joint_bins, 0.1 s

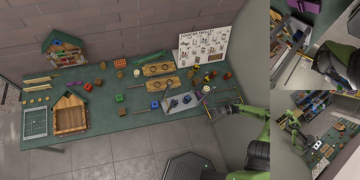R joints -44 48 63 70 -143, 232 -438 153, 79 43 44, 35 28 -89, 0, tips 18 37 106, 19 54 108, 7 43 71, -10 35 64. Torso joints 802. Base. Camera 539 83 1381, 16 -35 -92, -92 -40 -1

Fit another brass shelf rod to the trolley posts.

128 129 128 126 128 0 128 128 128 128 128 128 128 128 128 128 128 128 128 128 128 128
